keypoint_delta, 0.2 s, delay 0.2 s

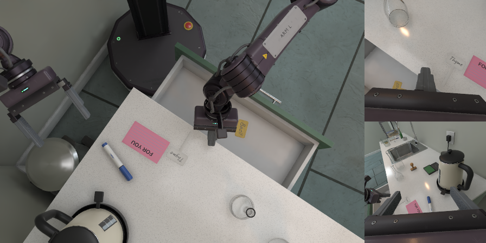R -260 709 90, 49 48 -72, -86 13 -50, 110. L 86 936 79, -3 85 -53, -100 0 6, 0. Camera 1913, 0 99 14, 100 0 0

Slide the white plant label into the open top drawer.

R500500500499500500499500500 L425504499488500503487500499
